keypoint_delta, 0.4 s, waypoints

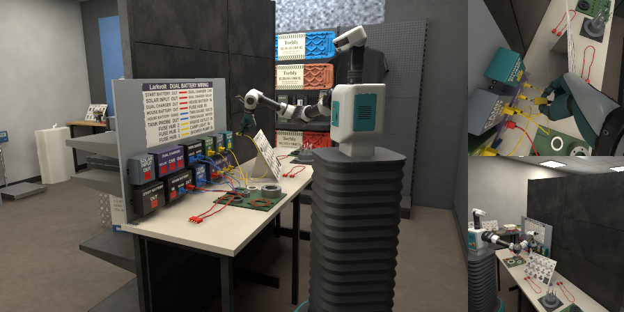R 34 306 2028, -51 85 -16, 46 42 78, 3, tips 15 35 124, 20 60 125, 7 45 63, -10 43 56, -22 42 51. Base. Camera 1453, 0 21 98, 100 2 0

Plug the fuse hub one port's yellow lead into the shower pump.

R509494548499503523499499513t502523491i501477489m500500500r500499500l500500500
